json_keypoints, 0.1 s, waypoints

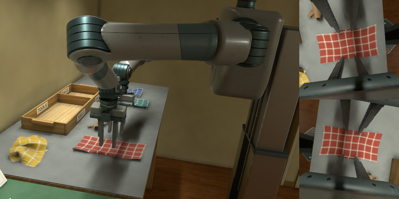R 489 -31 52, 0 19 -98, 100 -1 0, 40. L 491 91 53, 0 -10 -100, -100 1 0, 40. Base. Camera 253 1049 604, 9 -94 -34, -99 -13 10
{"right": {"points": [489.8, -53.7, 169.9, 459.3, -30.6, 52.3, 519.5, -30.9, 52.0]}, "left": {"points": [491.5, 102.9, 172.2, 460.7, 91.4, 52.9, 521.1, 91.1, 52.7]}, "base": [0.0, 0.0, 0.000]}

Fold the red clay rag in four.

{"right": {"points": [488.4, -53.2, 139.6, 458.5, -28.2, 22.1, 518.7, -28.5, 22.2]}, "left": {"points": [490.7, 101.8, 141.5, 460.4, 91.1, 22.0, 520.7, 90.8, 21.9]}, "base": [0.0, -0.4, 0.000]}
